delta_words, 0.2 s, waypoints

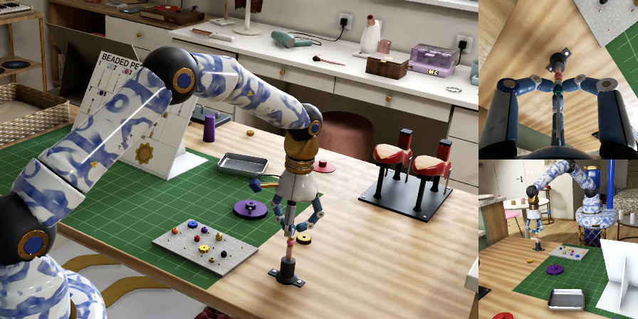R 160 692 1158, 1 100 1, 31 -1 95, 15, tips 0 -16 132, 14 7 132, -14 7 132. Camera 815, 3 42 91, 100 -7 0

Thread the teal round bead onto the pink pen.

R open 6t500496500i504502500m497502500
